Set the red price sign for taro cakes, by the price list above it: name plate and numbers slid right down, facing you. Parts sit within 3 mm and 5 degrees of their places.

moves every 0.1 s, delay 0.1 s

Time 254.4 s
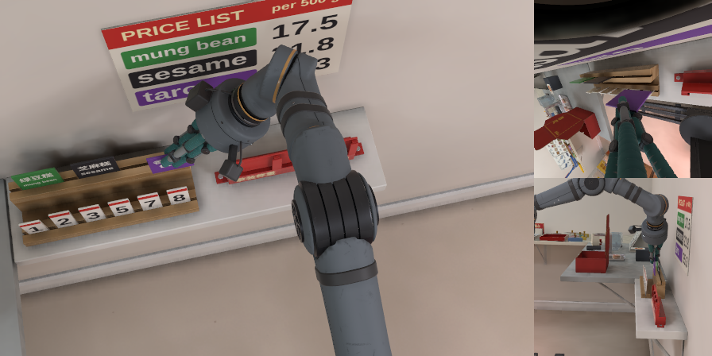C570 R462784365438578491555552566008e521708318

R547502505497499496500
R540502505498500498500
R533502504498500499500
R529503505499500499500
R526504506
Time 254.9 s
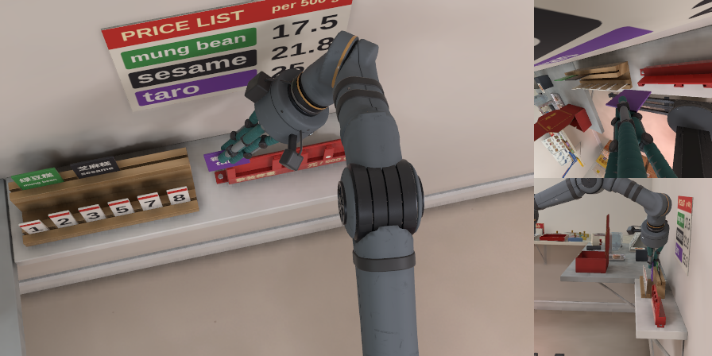C570 R484784368441580487557552564008e533708322

R520503505
R514502504
R506501502
hold
R500500500
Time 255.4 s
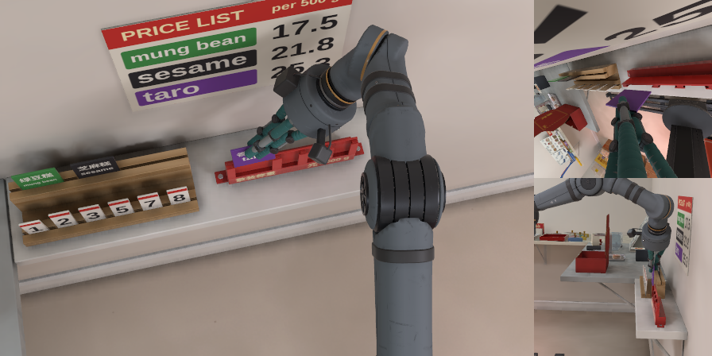C570 R492786370441580487557552564008e537709324

hold
hold
R500504502
R499507503501500500500
R499507503
R499505502
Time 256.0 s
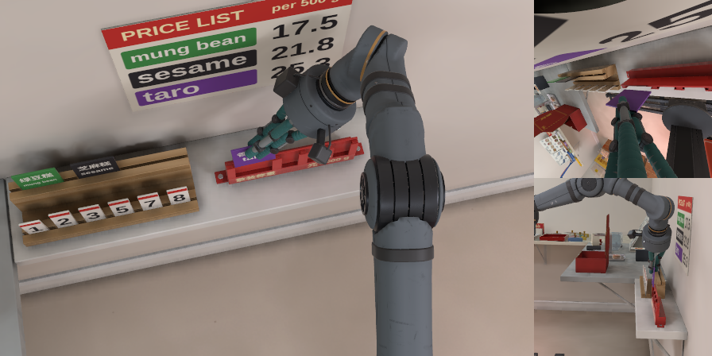C570 R492787371441580487557552564008e537710324

R499503503
hold
R500502502
R499502501
R498502500
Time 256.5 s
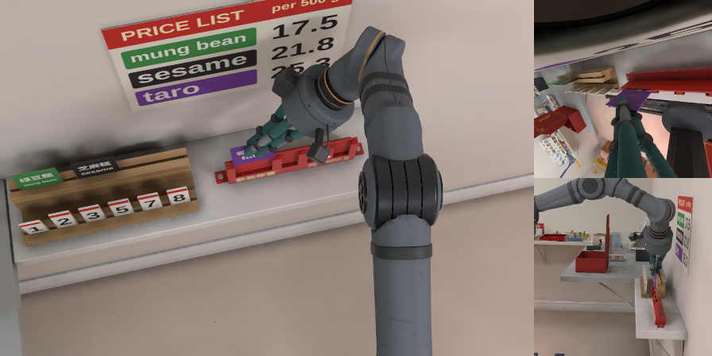C570 R491789372441580488557551564008e537713325

R497502500500501501500
R499504500500500502500
R502507500500500503500
R502512500499500504500
R502513500
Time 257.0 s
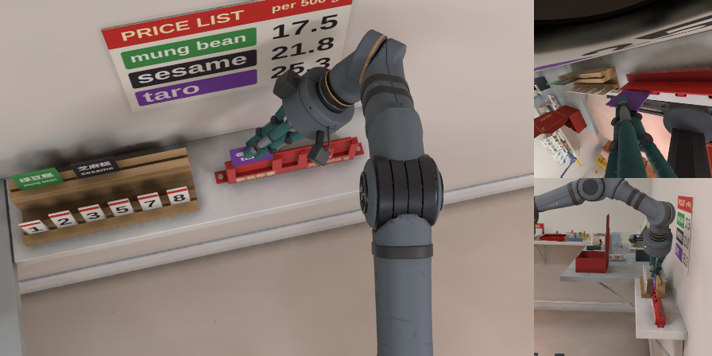C570 R491792372439578488555553564008e538715326

R501514499500500502500
R501515500
R501515499
R500513500
R500509500
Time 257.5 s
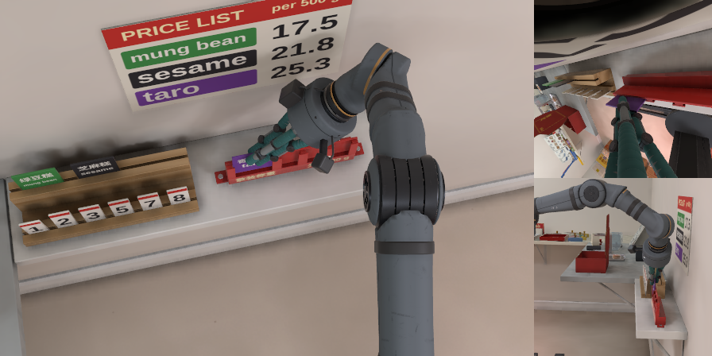C570 R492799372437576487554555564008e539720328

R500506500
R500503500
hold
hold
R500501500500500500522
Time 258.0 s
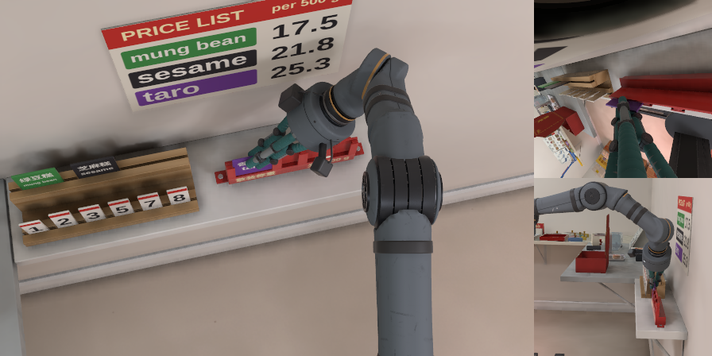C570 R492802372437577487554555564008e539720328

hold
hold
R500500500
hold
hold
